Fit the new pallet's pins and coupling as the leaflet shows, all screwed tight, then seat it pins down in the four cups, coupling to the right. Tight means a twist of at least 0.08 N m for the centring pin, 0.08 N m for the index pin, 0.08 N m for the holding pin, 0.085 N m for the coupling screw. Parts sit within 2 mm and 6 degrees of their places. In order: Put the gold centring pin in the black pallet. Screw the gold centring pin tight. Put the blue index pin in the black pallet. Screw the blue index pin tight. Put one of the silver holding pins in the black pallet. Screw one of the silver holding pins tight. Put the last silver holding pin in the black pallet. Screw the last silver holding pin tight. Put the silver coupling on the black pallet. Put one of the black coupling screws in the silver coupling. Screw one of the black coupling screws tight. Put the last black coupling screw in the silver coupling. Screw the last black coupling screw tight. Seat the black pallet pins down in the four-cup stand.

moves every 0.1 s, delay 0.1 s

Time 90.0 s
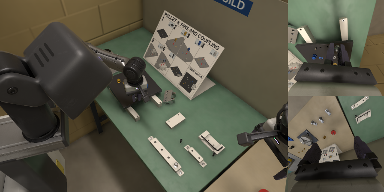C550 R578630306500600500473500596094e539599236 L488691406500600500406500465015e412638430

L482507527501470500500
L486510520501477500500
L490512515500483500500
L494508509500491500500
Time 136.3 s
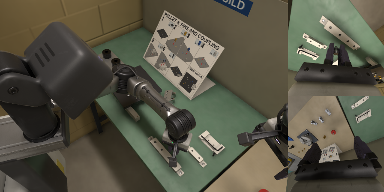C550 R579630306500600500473500596094e539599236 L527691343500600500407500538015e475657405

L483500551501479500500e460493529
L484500551500478500500e459489527
L484500551500479500500e459489524
L483500551500479500500
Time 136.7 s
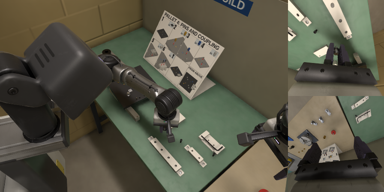C550 R579630306500600500473500596094e539599236 L520691365500600500400500506015e457654418

L483500551500479500500
L483500551501479500500
L483500550501479500500
L483500550500479500500
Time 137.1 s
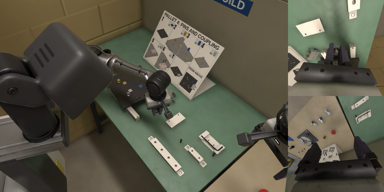C550 R578630306500600500473500596094e539599236 L511691390500600500404500471015e435647427

L484500551500479500500
L484500551500479500500
L483499551500479500500
L483500551500479500500
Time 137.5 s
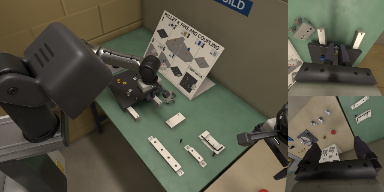C550 R578630306500600500473500596094e539599236 L504691410500600500416500446015e425643429

L483500551501479500500
L484500550501479500500
L484500550500479500500
L484501550500478500500
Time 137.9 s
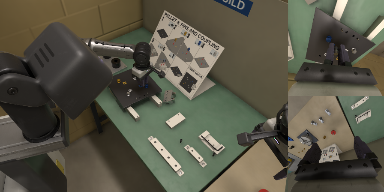C550 R578630306500600500473500596094e539599236 L496691431500600500438500422015e415638430

L485504543500480500500
L488507535501483500500
L492511526501488500500
L495512518500491500500
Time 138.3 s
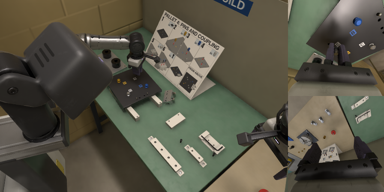C550 R578630306500600500473500596094e539599236 L490693450500600500463500407015e411636430

L497509509
L499503503
hold
hold
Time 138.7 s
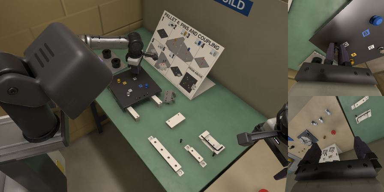C550 R578630306500600500473500596094e539599236 L488696455500600500471500404015e411637430

hold
L500505499
L501510499
L501511499
L500507500
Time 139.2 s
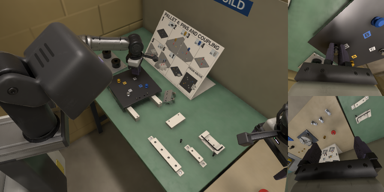C550 R578630306500600500473500596094e539599236 L489699455500600500471500404015e412637430

L500505501
L500505500
hold
L500501499
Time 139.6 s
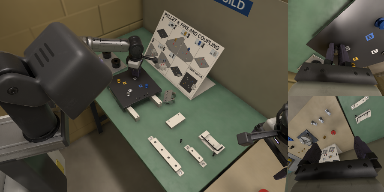C550 R578630306500600500473500596094e539599236 L488701455500600500471500404015e412638430

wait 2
L500501499500523500500
L500501499500546500500
L500500499500554500500
L500500499500555500500
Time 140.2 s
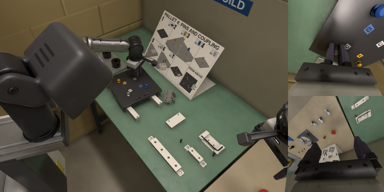C550 R578630306500600500473500596094e539599236 L488701455500600500433500426015e412638430

L500500499500556500500
L500500499500556500500
L500500499500556500500
L500500499500555500500e499497500
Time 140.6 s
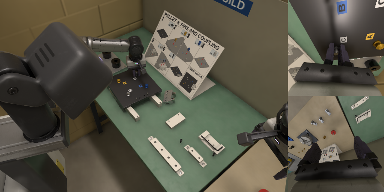C550 R578630306500600500473500596094e539599236 L488701455500600500400500500015e412639430

L499501499500555500500
L499501499500556500500
L499501499500556500500
L499501499499556500500
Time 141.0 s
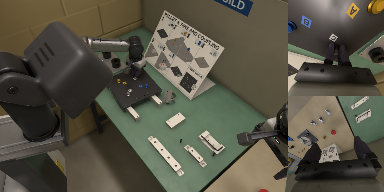C550 R579630306500600500473500596094e539599236 L488701455500600500433500574015e412638430

L499501499499556500500
L499501499500555500500
L499501499500555500500
L499501499500556500500
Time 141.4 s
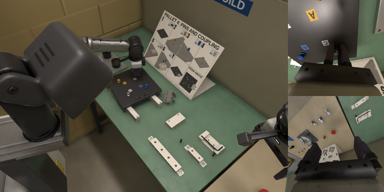C550 R579630306500600500473500596094e539599236 L488701455500600500509500600015e412638430

L499501500500556500500e502497501
L499501500500556500500
L499501500500556500500
L499501500500556500500
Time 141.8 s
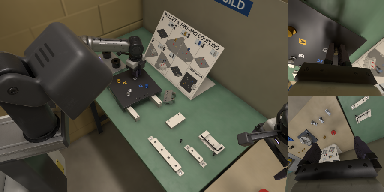C550 R579630306500600500473500596094e539599236 L488701455500600500574500568015e412637430

L500501500500555500500
L500501500500555500500
L500501500500556500500
L500501500500556500500
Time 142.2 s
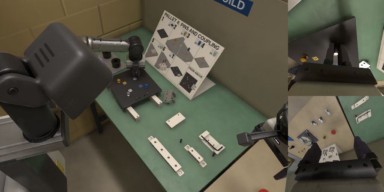C550 R578630306500600500473500596094e539599236 L488701455500600500598500481015e413638430

L500501500500556500500
L500501500500551500500
L500501500500532500500
L500501500500512500500
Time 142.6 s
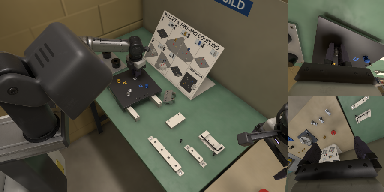C550 R578630306500600500473500596094e539599236 L488701455500600500557500418015e413638430

hold
hold
L500501500500499500510
L500501500500499500508
hold
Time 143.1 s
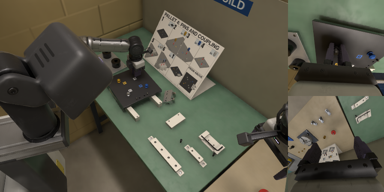C550 R578630306500600500473500596094e539599236 L488701455500600500553500415015e413638430

hold
hold
hold
L500499500500496500500
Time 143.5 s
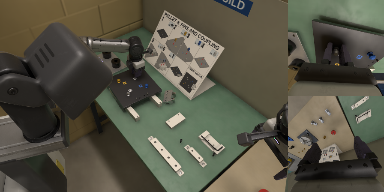C550 R578630306500600500473500596094e539599236 L488702455500600500553500415023e413638430

L500499500500477500500
L500500500500456500500
L500500500500446500500
L500500500500445500500e500498500
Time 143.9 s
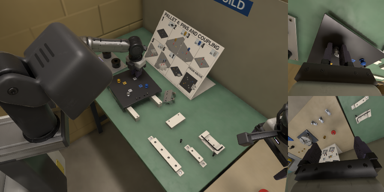C550 R578630306500600500473500596094e539599236 L488701455500600500584500446023e413638430

L500500500500445500500
L500500500500444500500
L500500500500444500500
L500500500500444501500
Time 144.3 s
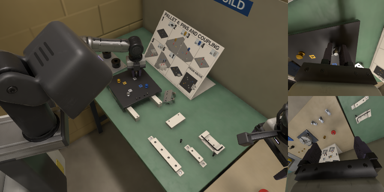C550 R578631306500600500473500596094e539598236 L488701455500600500593500536023e412638430

L500500500500444501500
L500500500500445500500
L500500500500445500500
L500499500500444500500e501496501
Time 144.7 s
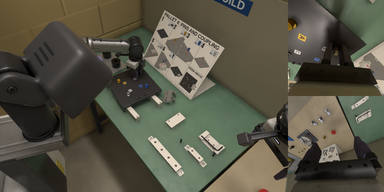C550 R578630306500600500473500596094e539598236 L488701455500600500536500593023e413638430

L501499500500444500500
L500499500500444500500
L499501500500445500500
L500500500500445500500
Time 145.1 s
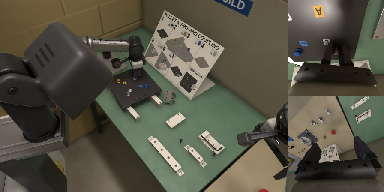C550 R578630306500600500473500596094e539599236 L488701455500600500454500589023e413637430

L500500500500445500500
L500500500500444500500
L500500500500444500500
L500500500500445500500
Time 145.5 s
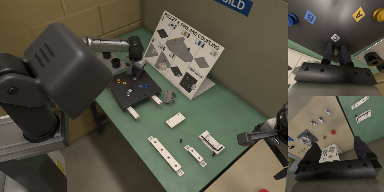C550 R578630306500600500473500596094e539599236 L488701455500600500403500526023e412638430

L500500500500445500500
L500500500500444500500
L500500500500444500500
L500500500500445500500
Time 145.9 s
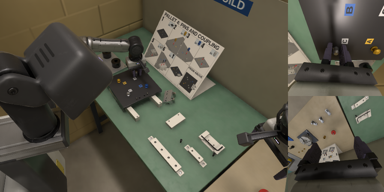C550 R578630306500600500473500596094e539599236 L488701455500600500411500455023e412638430

L500500500500445500500
L500499500500448500500
L500500500500467500500
L500500500500488500500
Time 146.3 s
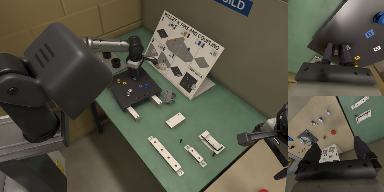C550 R578630306500600500473500596094e539599236 L488701455500600500470500405023e412639430

hold
L500500500500500500477
hold
hold
hold
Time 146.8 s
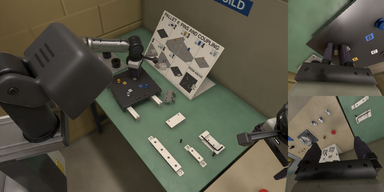C550 R578630306500600500473500596094e539599236 L488701455500600500472500404018e412639430

hold
hold
L500500500500504500500
L500500500500524500500e502496501
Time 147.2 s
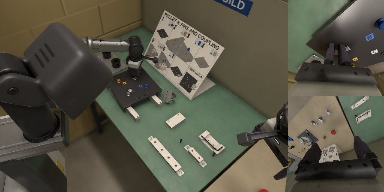C550 R578630306500600500473500596094e539599236 L488701455500600500469500405015e412639430

L500500500500544500500
L500500500500553500500
L500500500500555500500
L500500500500556500500
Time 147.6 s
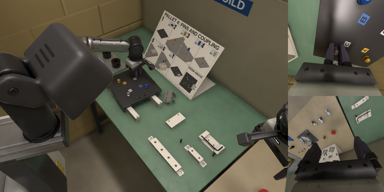C550 R578630306500600500473500596094e539599236 L488701455500600500414500450015e413638430

L500500500500556500500
L500500500500556500500
L500500500500556500500
L500500500500555500500
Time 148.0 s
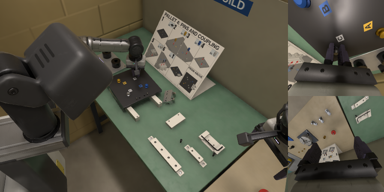C550 R578630306500600500473500596094e539599236 L488701455500600500402500520015e413638430

L500500500500556500500
L500500500500556500500
L500500500500556500500
L500500500500555500500
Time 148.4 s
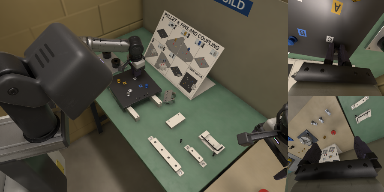C550 R578630306500600500473500596094e539599236 L488701455500600500459500591015e412638430

L500500499500555500500
L500500499500556500500
L500500500500556500500e500498500
L500500500500556500500
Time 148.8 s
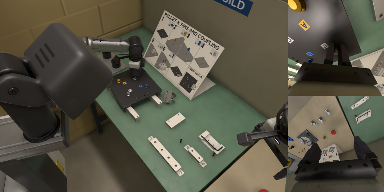C550 R578630306500600500473500596094e539599236 L488701455500600500540500592015e412638430

L500500500500556500500
L500500499500556500500
L500500499500555500500
L500500499500555500500
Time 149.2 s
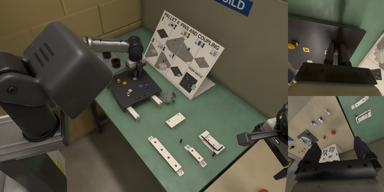C550 R578630306500600500473500596094e539599236 L488701455500600500591500542015e412638430

L500500500500556500500
L500500500500556500500
L500500500500556500500e502496501
L500500499500556500500
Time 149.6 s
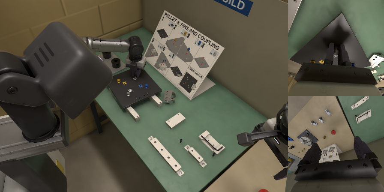C550 R578630306500600500473500596094e539598236 L488701455500600500592500461015e412638430

L500500499500552500500
L500500500500532500500
L500500500500511500500
L500500500500502500500
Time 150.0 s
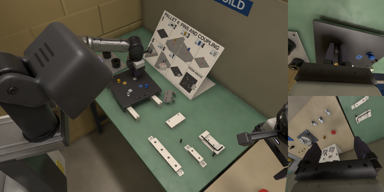C550 R578630306500600500473500596094e539599236 L488701455500600500554500416015e413637430

hold
hold
L500500500500500500510
L500500500500500500508
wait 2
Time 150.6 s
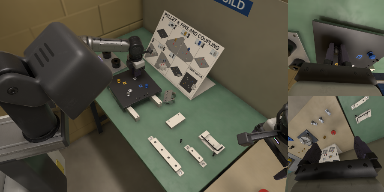C550 R578630306500600500473500596094e539599236 L488701455500600500553500415018e413637430

L500500500500496500500
L500500500500476500500
L500500500500456500500
L500500499500447500500
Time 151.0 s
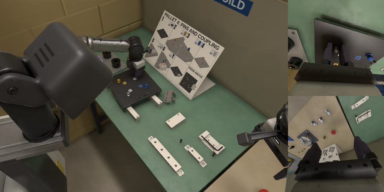C550 R578630306500600500473500596094e539599236 L488701455500600500572500431023e413637430

L500500499500445500500
L500500500500444500500
L500500500500444501500
L500500500500444501500
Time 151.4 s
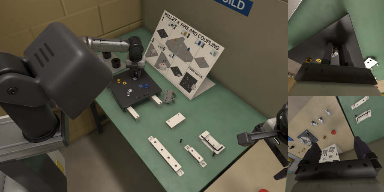C550 R578630306500600500473500596094e539599236 L488701455500600500600500495023e412638430

L500500500500444500500
L500500500500444500500
L500500500500445500500
L500500500500445500500
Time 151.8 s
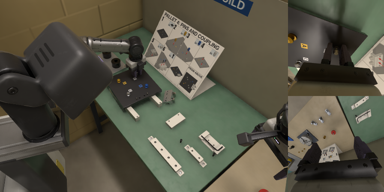C550 R578630306500600500473500596094e539599236 L488701455500600500570500571023e413638430

L500500500500444500500e499498500
L500499500500444500500
L500499501500444500500
L500500500500444500500
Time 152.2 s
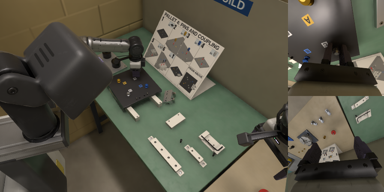C550 R578630306500600500473500596094e539599236 L489701455500600500495500600023e413638430

L500500500500444500500
L500500500500445500500
L500500500500445500500
L500500500500445500500
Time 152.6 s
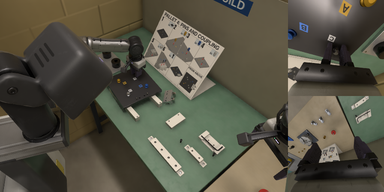C550 R578630306500600500473500596094e539599236 L488701455500600500422500563023e412638430

L500500500500444500500e502497501
L500500500500444500500
L500499500500444500500
L499500500500445500500
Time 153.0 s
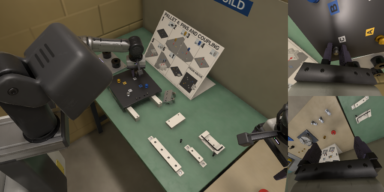C550 R579631306500600500473500596094e539599236 L489701455500600500401500485023e413638430

L500500500500445500500
L500500500500444500500
L500500500500448500500
L500500500500468500500
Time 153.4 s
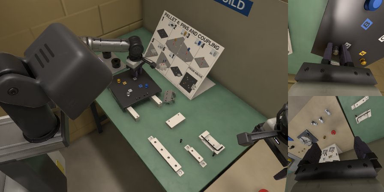C550 R578630306500600500473500596094e539599236 L488701455500600500454500411023e412638430

L500500500500488500500
hold
L500500500500500500477
hold
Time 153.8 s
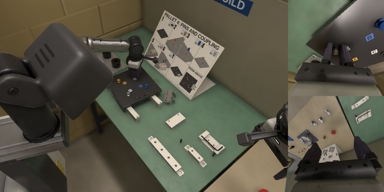C550 R578630306500600500473500596094e539599236 L488701455500600500472500404023e413638430

hold
hold
hold
hold
L500500500500504500500
